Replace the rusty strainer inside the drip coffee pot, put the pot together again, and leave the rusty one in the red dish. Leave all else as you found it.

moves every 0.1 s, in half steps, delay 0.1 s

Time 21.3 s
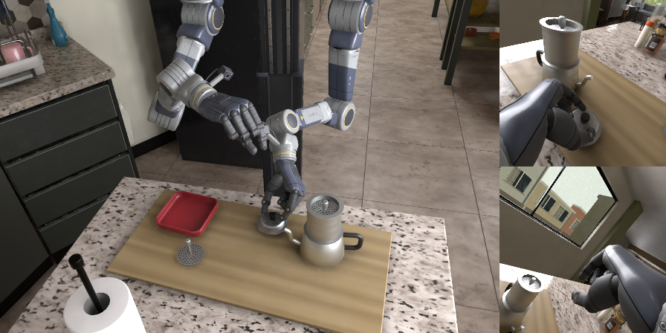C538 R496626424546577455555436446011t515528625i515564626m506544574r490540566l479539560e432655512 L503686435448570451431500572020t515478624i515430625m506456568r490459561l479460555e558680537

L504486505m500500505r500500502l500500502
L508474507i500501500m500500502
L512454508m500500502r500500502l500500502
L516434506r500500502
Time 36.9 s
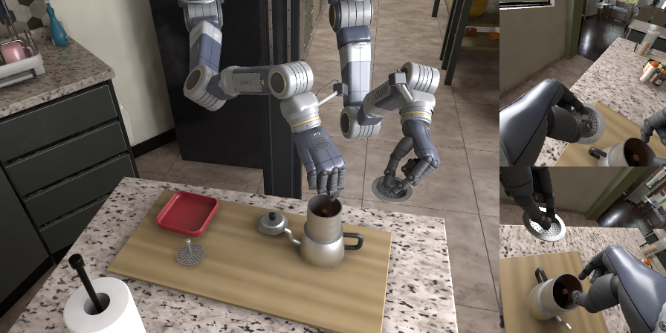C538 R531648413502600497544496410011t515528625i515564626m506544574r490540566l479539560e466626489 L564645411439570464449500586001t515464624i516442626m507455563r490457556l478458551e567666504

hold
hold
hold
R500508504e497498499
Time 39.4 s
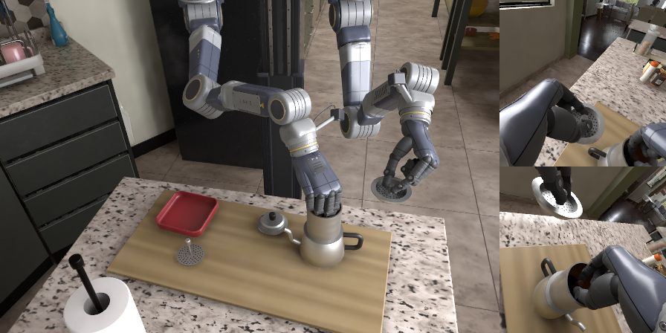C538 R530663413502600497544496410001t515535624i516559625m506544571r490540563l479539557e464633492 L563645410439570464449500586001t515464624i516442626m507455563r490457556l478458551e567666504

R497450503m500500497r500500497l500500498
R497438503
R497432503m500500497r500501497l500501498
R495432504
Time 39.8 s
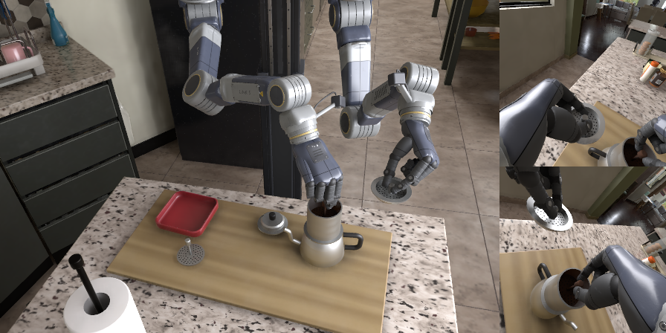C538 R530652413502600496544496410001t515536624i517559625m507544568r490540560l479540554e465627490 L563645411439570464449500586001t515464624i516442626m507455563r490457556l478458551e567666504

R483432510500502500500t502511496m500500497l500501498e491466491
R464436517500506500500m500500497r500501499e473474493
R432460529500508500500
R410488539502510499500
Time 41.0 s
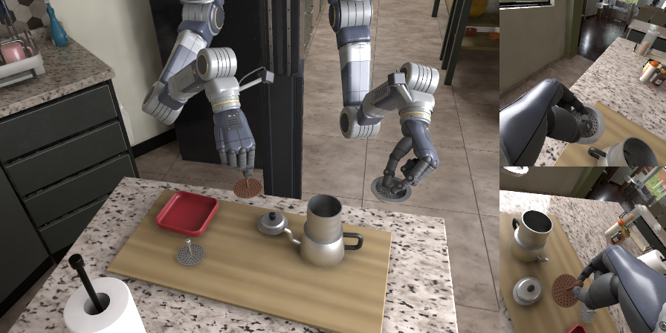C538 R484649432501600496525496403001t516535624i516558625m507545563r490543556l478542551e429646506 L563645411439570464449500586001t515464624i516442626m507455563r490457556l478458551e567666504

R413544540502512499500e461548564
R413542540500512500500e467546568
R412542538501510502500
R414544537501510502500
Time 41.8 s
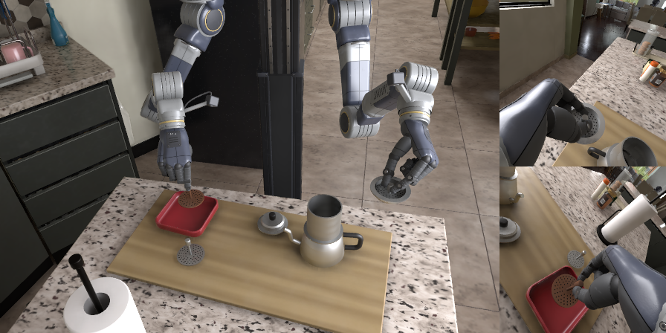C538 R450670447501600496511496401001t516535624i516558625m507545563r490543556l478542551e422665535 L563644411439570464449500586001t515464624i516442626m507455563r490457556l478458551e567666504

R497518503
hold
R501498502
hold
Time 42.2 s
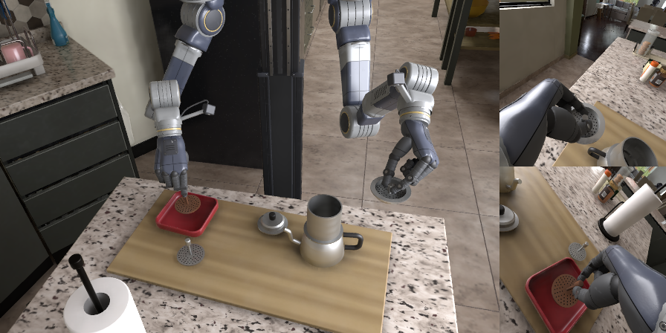C538 R449673447500600497511497401001t516535624i516558625m507545563r490543556l478542551e423666536 L563645410439570464449500586001t515464624i516442626m507455563r490457556l478458551e567666504

hold
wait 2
R503498501
hold
hold
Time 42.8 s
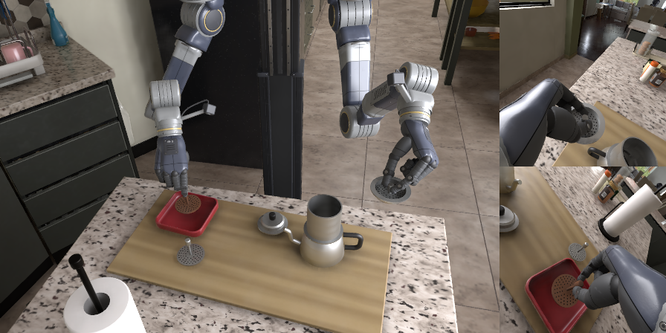C538 R449673447500600497511497401001t516535624i516558625m507545563r490543556l478542551e423666535 L563645411439570464449500586001t515464624i516442626m507455563r490457556l478458551e567666504

hold
R499506503
R499514503
R501518502
R501518502
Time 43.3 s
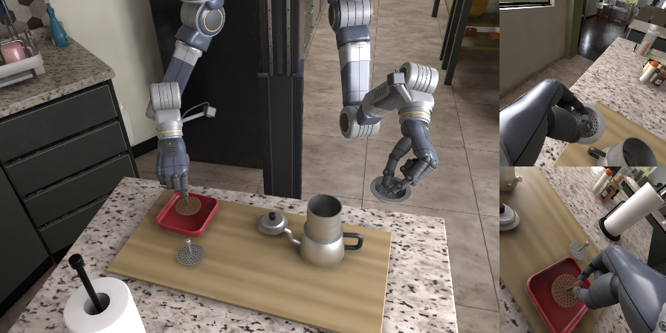C538 R449676447500600497511497401001t516535624i516558625m507545563r490543556l478542551e424667537 L563645411439570464449500586001t515464624i516442626m507455563r490457556l478458551e567666504

R501520502
R501520502
R501518502e501504511
R502516504t501508498i501492498
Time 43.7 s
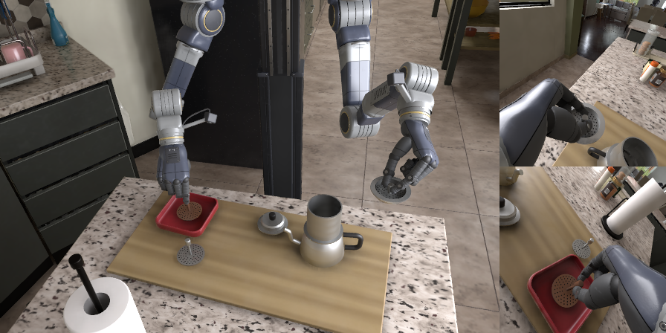C538 R449680447500600497511497401001t516535624i516558625m507545563r490543556l478542551e425668539 L563645411439570464449500586001t515464624i516442626m507455563r490457556l478458551e567666504

R499508503t500503499i500497499
Rt500499500i500501500
Rt500498500i500502500
Rt500497500i500503500
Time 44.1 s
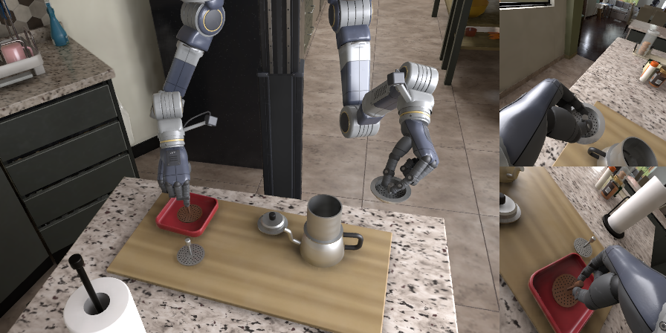C538 R449681447500600497511497401004t515534624i516560626m507545563r490543556l478542551e425669540 L563645411439570464449500586001t515464624i516442626m507455563r490457556l478458551e567666504

Rt500496500i499504500
Rt500494500i499506500m500499505r500498504l500498504
Rt500495500m500499504r500499503l500499503
Rm500499508r500498507l501498506
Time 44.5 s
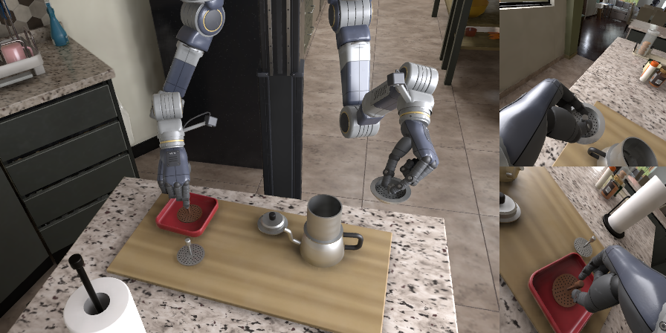C538 R449682447500600497511497401012t515528624i515566625m507544566r490542559l478540553e425669540 L563645411439570464449500586001t515464624i516442626m507455563r490457556l478458551e567666504

Rm500500505r500499504l501500503
R501496502t500499500r500500504l500500503
R501486502m499500502r500500502l500500502
R501472502m499500502r500500502
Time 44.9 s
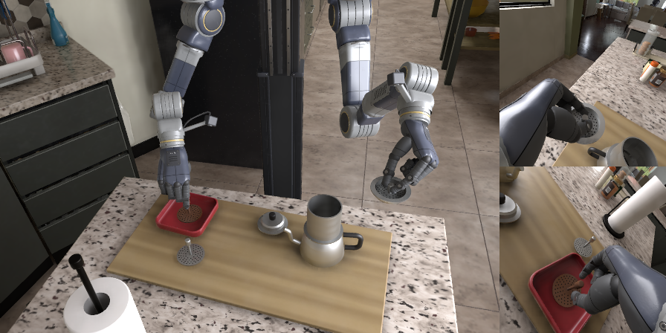C538 R449680447500600497511497401013t515527624i515567626m507544571r490541563l478540557e425668539 L563645411439570464449500586001t515464624i516442626m507455563r490457556l478458551e567666504

R501452497498502501500m500500502
R502438486m500500502r500500501l501500501
R506448455499506498500m500500502r500499501
R508470426499510498500
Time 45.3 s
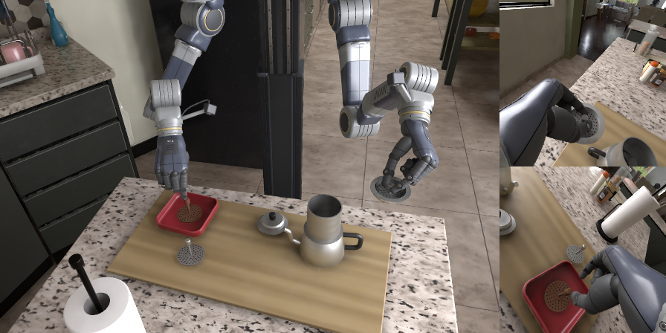C538 R449670442500600496509496400013t515526624i515567626m506543573r490541565l479540559e422662530 L563644411439570464449500586001t515464624i516442626m507455563r490457556l478458551e567666504

R511490409500512500500r500499501l500499501e501452425
R512500405498512501500
R511504414498512501500
R509504428498510501500
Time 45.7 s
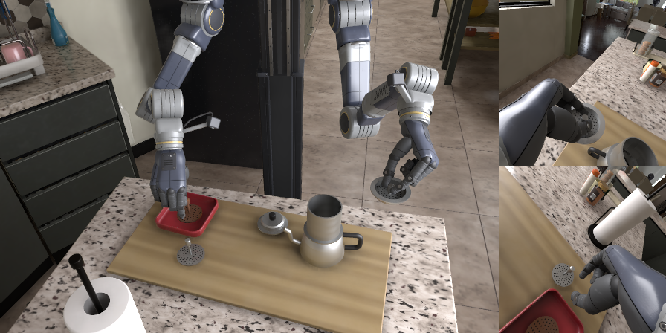C538 R452669422500600497500497400013t515526624i515567626m506543574r490540566l479539560e424653515 L563645410439570464449500586001t515464624i516442626m507455563r490457556l478458551e567666504

R505502449498508501500
R503502468
R500500485497502499500
hold
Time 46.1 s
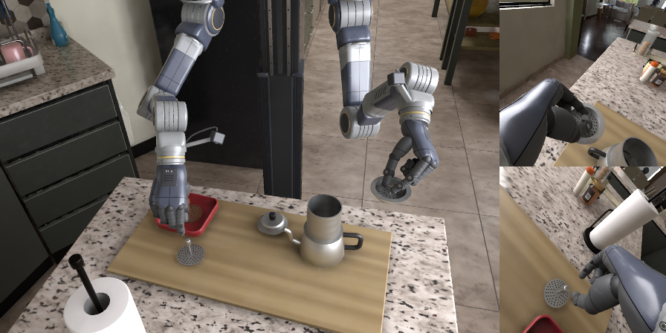C538 R453669413500600497496497400013t515526624i515567626m506543574r490540566l479539560e427649509 L563645411439570464449500586001t515464624i516442626m507455563r490457556l478458551e567666504

hold
hold
hold
hold
R502514504
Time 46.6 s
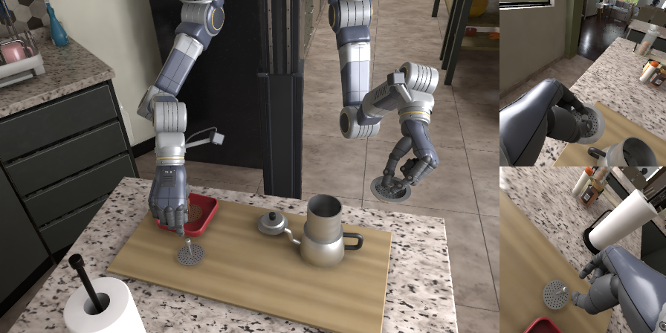C538 R453669413500600496496496400013t515526624i515567626m506543574r490540566l479539560e427649510 L563645411439570464449500586001t515464624i516442626m507455563r490457556l478458551e567666504

R502530504
R502542504
R501546502
R501542502
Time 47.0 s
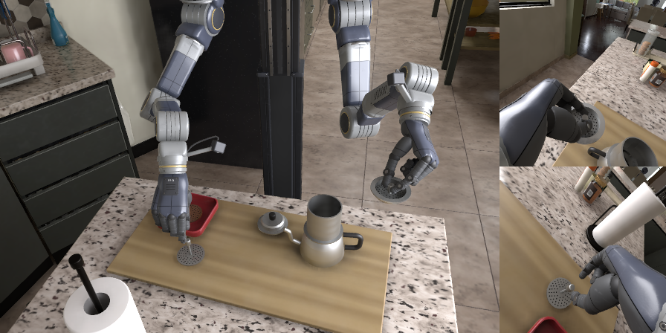C538 R453678413500600496496496400013t515526624i515567626m506543574r490540566l479539560e428653512 L563645411439570464449500586001t515464624i516442626m507455563r490457556l478458551e567666504

R501530502e502504504
R501514502
hold
hold
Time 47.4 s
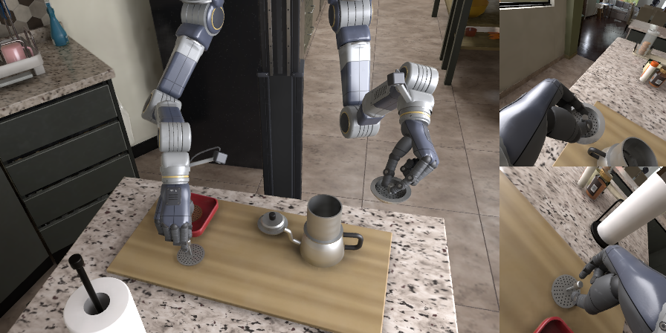C538 R453682413500600496496496400013t515526624i515567626m506543574r490540566l479539560e428653513 L563645411439570464449500586001t515464624i516442626m507455563r490457556l478458551e567666504

Rt500504500i500495500 Lt501490496i502511496
Rt500505500i500494500
Ri501494500
Rt500504500i501494500
Rt500504500i501494500
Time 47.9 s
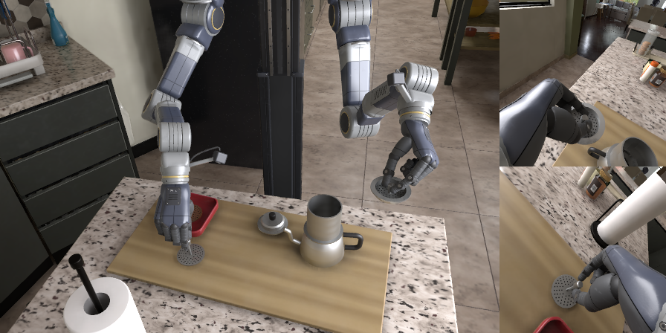C538 R453682413500600496496496400005t515532624i516560626m506543574r490540566l479539560e428653513 L563645411439570464449500586001t515465624i516443625m507455563r490457556l478458551e567666504

Rt500504500i501494500
Rt500501500i500498500
Rt500505499i500494498m500500499r500500499l500500499
Rt500509497i501490496m500500497r500500497l501500498
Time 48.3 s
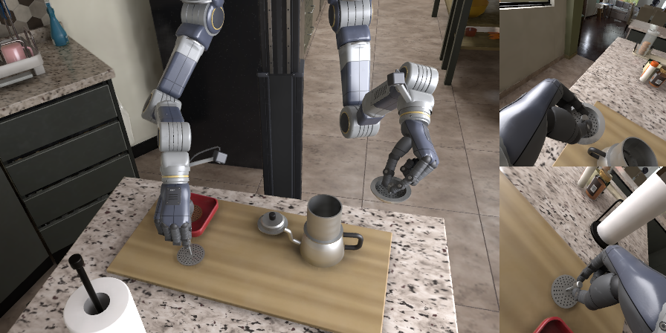C538 R453682413500600496496496400003t515533625i516557626m506543574r490540566l478539560e428653513 L563645411439570464449500586001t515465624i516443625m507455563r490457556l478458551e567666504

Rt501512496i502488495l501501497
R501498502i502490496m500500497r500500497
R501484502t501513496i502488496m500500497r500500497l501500497
R501466502m500500497r500500497l500500498
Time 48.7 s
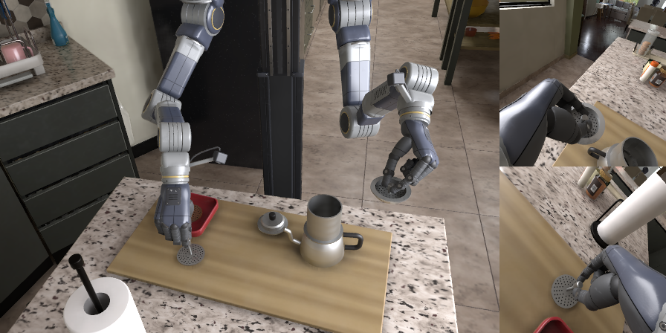C538 R453681413500600496496496400001t515534624i516557625m506544570r490540562l479539556e428653513 L563645411439570464449500586001t515465624i516443625m507455563r490457556l478458551e567666504

R510442502m500500497r500500497l500500498
R526426504500496500500m500500497r500500497l500500498
R554422502501490502500
R576428503501486502500m500500497r500501498l500501498
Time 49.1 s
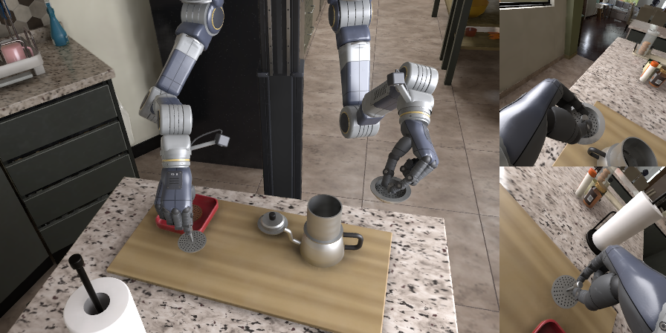C538 R459667413500600496499496400001t515534624i516556626m506544567r490540559l479539553e429647507 L563644411439570464449500586001t515465624i516443625m507455563r490457556l478458551e567666504

R589436501500484500500e526460460
R595442501500482500500t502512497m500500497e530458460
R595446501500482500500m500501498r499501499l500501499
R594446503500484500500
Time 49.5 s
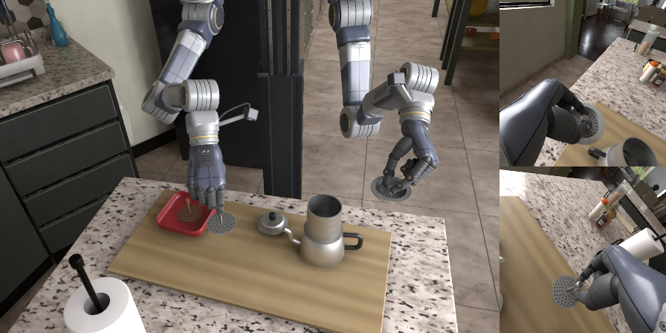C538 R480654413500600496512496401001t515534624i516556626m506544564r490541557l478541552e436639499 L563645411439570464449500586001t515465624i516443625m507455563r490457556l478458551e567666504

R594444503500484500500
R596446503500482500500m500500499r500501499l500501499
R597452502499482498500
R599460501499482498500
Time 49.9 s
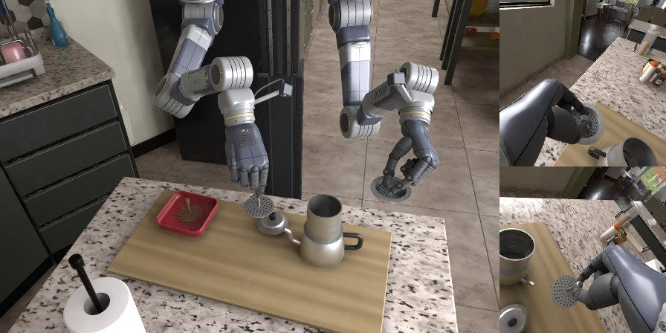C538 R501643413501600497525496403002t515534625i516556626m506545563r490542556l478542551e448630491 L563645411439570464449500586001t515465624i516443625m507455563r490457556l478458551e567666504

R604470501500480500500e563456480
R605482503500480500500e563458484
R596498503500482500500
R580512503499486498500
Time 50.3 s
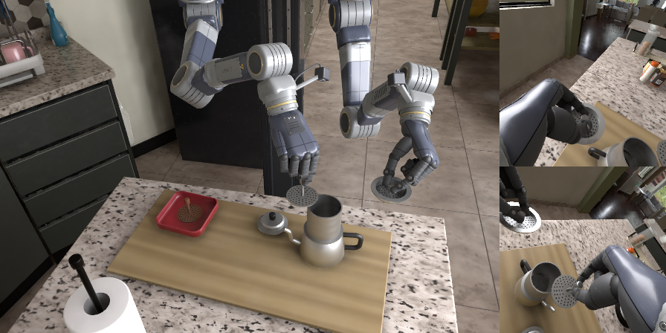C538 R524639413501600497539497408002t515534625i516556626m506545563r490542556l478542551e462622488 L563645411439570464449500586001t515465624i516443625m507455563r490457556l478458551e567666504

R549520502497490499500
R519526502
R502518504
hold
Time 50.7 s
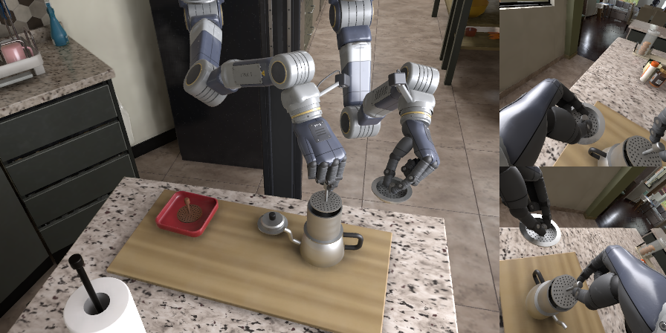C538 R531644413501600497543497410002t515534625i516556626m506545563r490542556l478542551e466623489 L563645410439570464449500586001t515465624i516443625m507455563r490457556l478458551e567666504

Lt502490497i501510497
hold
hold
hold
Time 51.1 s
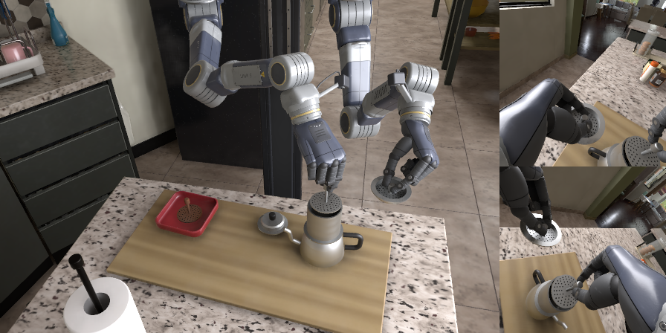C538 R531644413501600496543496410002t515534625i516556626m506545563r490542556l478542551e466623489 L563645411439570464449500586001t515465624i516443626m507455563r490457556l478458551e567666504

R495498502
hold
R495498504
hold
hold
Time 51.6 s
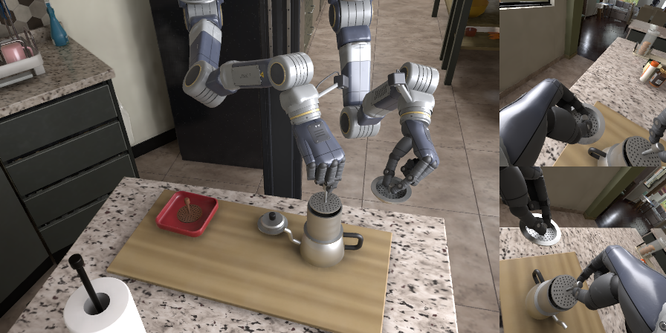C538 R530644413501600496543496410002t515534625i516556626m506545563r490542556l478542551e466623489 L563645411439570464449500586001t515465624i516443626m507455563r490457556l478458551e567666504

hold
R497506503
R498514505
R498518505
R499516503
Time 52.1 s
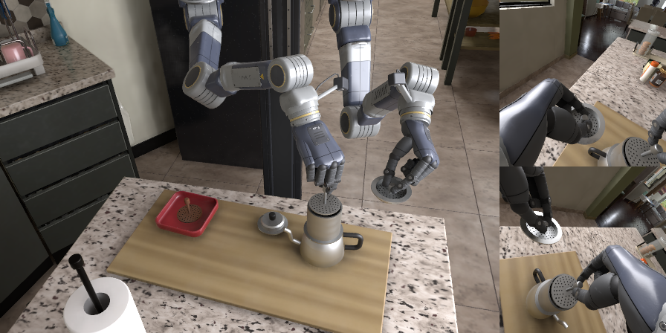C538 R530646413501600497543496410002t515534625i516556626m506545563r490542556l478542551e465625489 L563645411439570464449500586001t515465624i516443626m507455563r490457556l478458551e567666504

R499522503
R500530504
R498538505
R497544503
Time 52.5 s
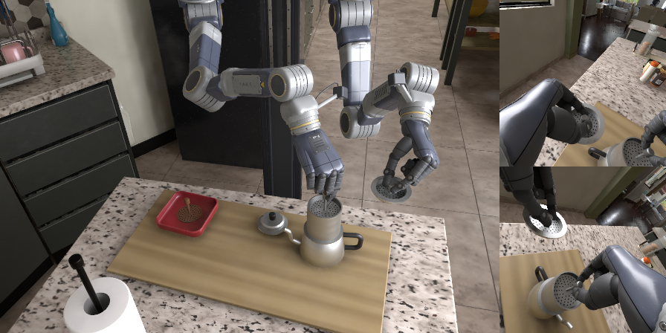C538 R531652413501600496543496410002t515534625i516556626m506545563r490542556l478542551e465629490 L563645411439570464449500586001t515465624i516443626m507455563r490457556l478458551e567666504

R497546503
R497542503
R499530503
R499520503t501510497i501491497r500501500
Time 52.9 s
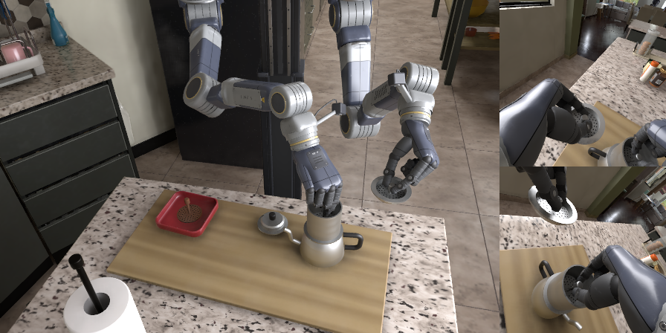C538 R530662413501600497543496410002t515534625i516556626m506545563r490542556l478542551e464633492 L563645410439570464449500586001t515465624i516443626m507455563r490457556l478458551e567666504

Rt500503499i500497499
Rt500499500i500501500r500499500
Rt500498500i500502500r500499500
Rt500497500i500503500
R497500503t500496500i499504500
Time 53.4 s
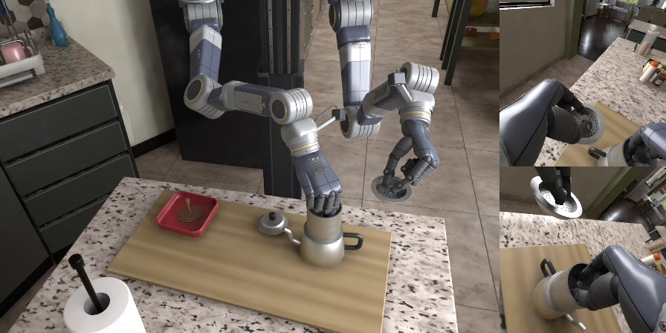C538 R531664413501600496543496410005t515532625i516559626m506545563r490542556l478542551e465634492 L563645411439570464449500586001t515465624i516443626m507455563r490457556l478458551e567666504

Rt500495500i499507500m500499505r500499502l501498503
Rt500495500i499505500m500499504r500499506l500499503
Rt500494500m500499508r500499505l501498506
Ri499506500l500499504
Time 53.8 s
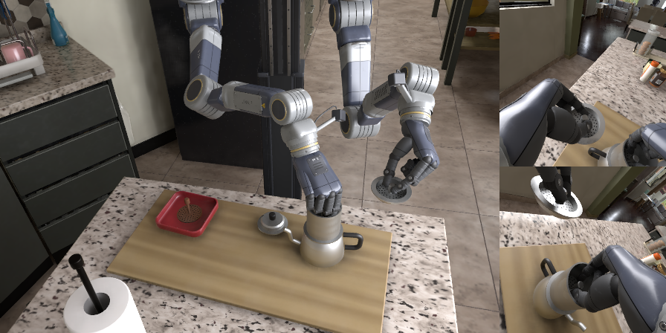C538 R531664413501600497543496410005t515532624i516561625m506544566r490540560l478541554e464634492 L563645410439570464449500586001t515465624i516443626m507455563r490457556l478458551e567666504

Rt500491501r500500502
Ri499508501m500500502r500500502l500500502
R497496503t500489501i499509501m500500502r500500502
R499486503i499510501m500500502r500500502l501500502
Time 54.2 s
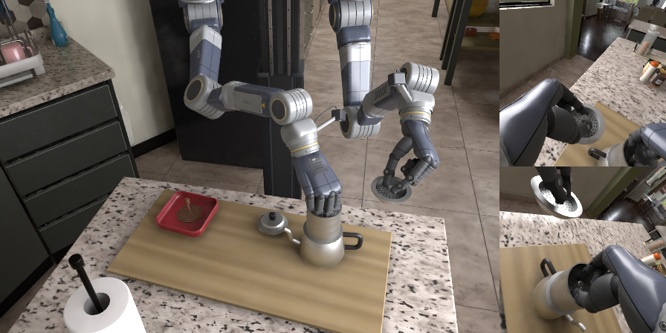C538 R531663413501600497543496410005t516532623i516560624m507543572r490540563l478540558e464634492 L563645410439570464449500586001t515465624i516443626m507455563r490457556l478458551e567666504

R499472503t499488501i498511501m500500502r500500502
R499458503t499489501r500500502
R495448504t500502500i500502500 L497498503
R485434507496496495500t501513499i502491499m500500499r500500499l500500499e481476491 L485498505500498500500
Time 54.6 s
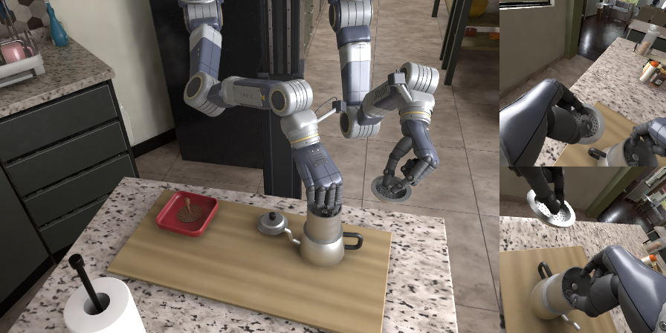C538 R530656413501600496543496410020t515522624i514570625m507543574r490540566l479540559e465630491 L563645411439570464449500586001t515465624i516443626m507455563r490457556l478458551e567666504

R472424511490492492500t501517497i502486497m500500497r500500497l500500497 L468498506500494500500
R455436516483488488500t500499500i500500501m500500501r500500501l500499501 L442498509499488498500
R443452519477486484500t499500500i500501500m500500501r500500501l500500501 L422498511499482498500
R437462520476484480500t499494502i499506502m499500502r500500502l500500502 L405500513500480500500
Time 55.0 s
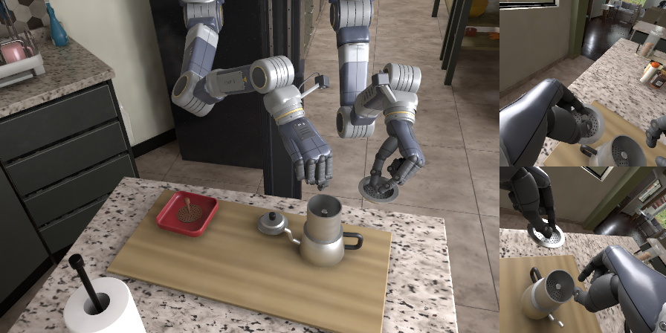C538 R522642415510598485549481415007t515530623i516564625m507543574r490540565l479539559e453633492 L553645412442570458441500581001t515465624i516443626m507455563r490457556l478458551e562668507

R438466519476484480500t500502500i500498500m499500500 L398502513498478501500e466506511
R440468518474484481500t501507499i501493499m500500497r500501498l500500498 L408510511498478501500
R443470519474484481500t500499500i499500500m500501500r500500501l501500500 L427520509500482500500
R443470519476484480500r500500501 L457526506500490500500
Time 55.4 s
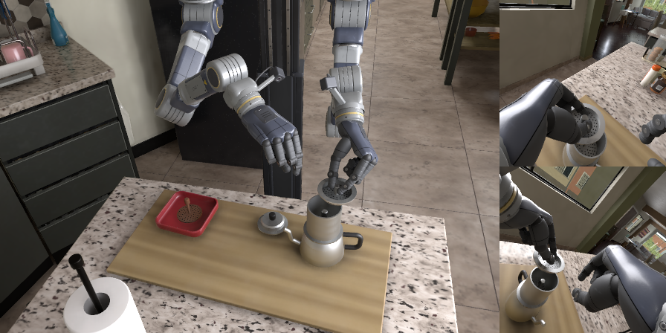C538 R510635418527591468555458428002t516534623i516560624m506543572r490541565l479539558e440645501 L533647413449570450430500571001t515465624i516443626m507455563r490457556l478458551e555670510

R443472519476484482500i499505501m500500502l500500501 L482526504
R448474517477484484500e466528537 L496516502
R456476514481486487500
R467482510486492489500
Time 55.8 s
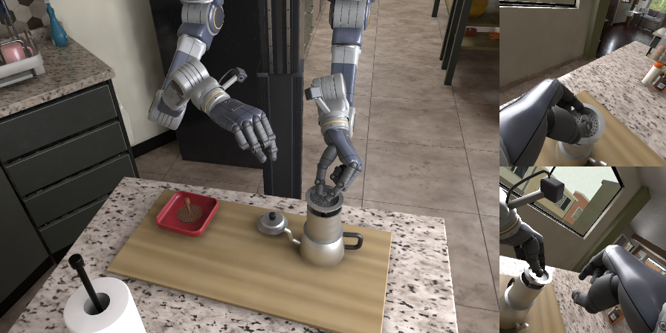C538 R499628421542580457556440443010t515529624i515564625m506543574r490540566l478539559e432652509 L531651413450570449429500570001t515465624i516443626m507455563r490457556l478458551e555671512

R479490507492494493500
R492496506497496497500
R499498503
hold
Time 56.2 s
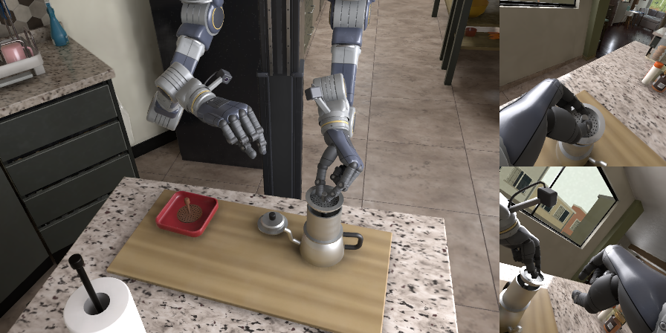C538 R496627422546577455555436447010t515529624i515564625m506543574r490540566l478539559e431654511 L531651413450570449429500570001t515465624i516443626m507455563r490457556l478458551e555671512

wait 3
R503500503
L502498504
hold
Lt503491498i502511496
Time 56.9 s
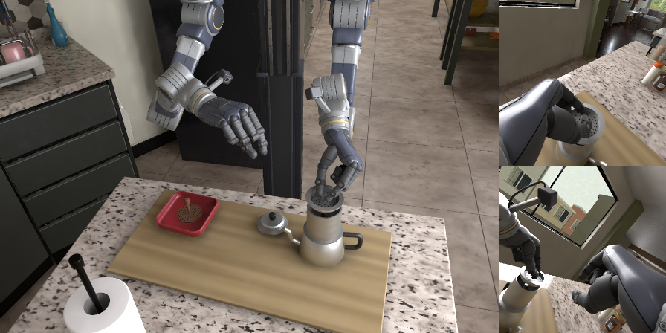C538 R496627422546577456555436446010t515529624i515564625m506543574r490540566l478539559e432654511 L531651413450570449429500570001t515465624i516443626m507455563r490457556l478458551e555671512

hold
hold
L503506501
L503514501t501489496
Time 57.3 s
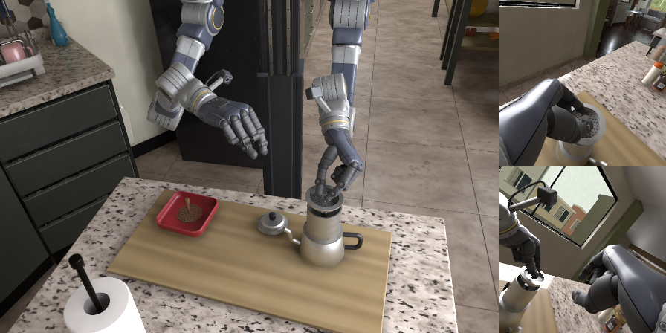C538 R496627422546577456555436446010t515529624i515564625m506543574r490540566l478539559e432654511 L531651413450570449429500570001t516466624i516443625m507455563r490457556l478458551e555671513

L503518501
L501518502
L501516502
L502514504t501492498i501508497
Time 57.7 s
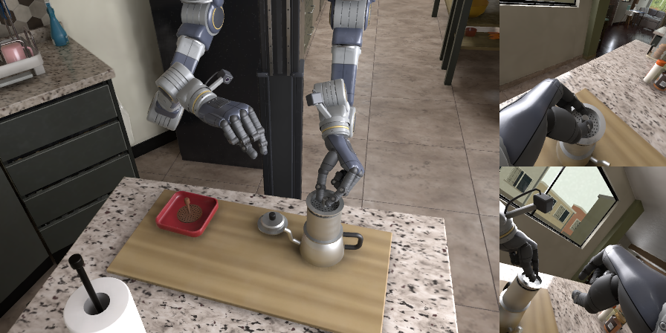C538 R496627422546577456555436446010t515529624i515564625m506543574r490540566l478539559e432654511 L531655413450570449429500570001t516465624i516443625m507455563r490457556l478458551e556672515

L502510504t500497499i500503499
Lt500501500i500499500
Lt500502500i500498500
Lt500503500i500497500
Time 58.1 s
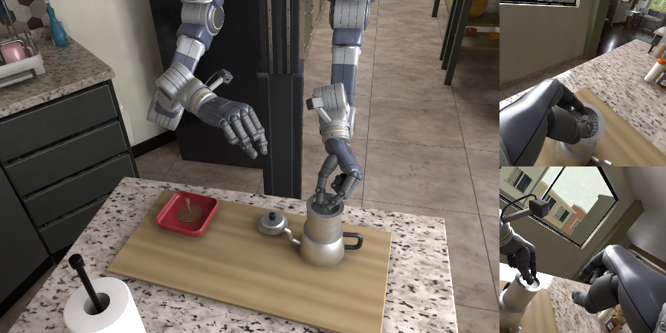C538 R496627422546577456555436446010t515529624i515564625m506543574r490540566l478539559e432654511 L531657413450570449429500570003t516467624i516442626m507455563r490457556l478458551e556673516

Lt500504500i499496500
Lt500508500i499490500m500502503r500502504l500502504
Lt499505500i499492500m500501504r500501503l500501503
R502498504 Lm500501508r500502507l501502506
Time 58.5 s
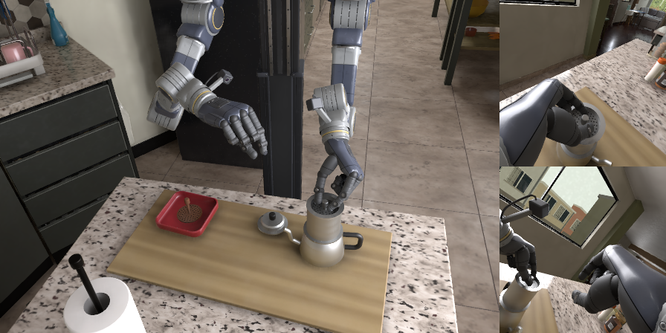C538 R496627422546577456555436446010t515529624i515564625m506543574r490540566l478539559e432654511 L531657413450570449429500570012t516473624i515435625m507456565r490458558l478460553e556673516

Lr500501504l501501504
L501496502m500500503r500500504l500500503
L502484505m500500502r500500502l500500502
L505470511t500503500i500498500m500500502r500500502
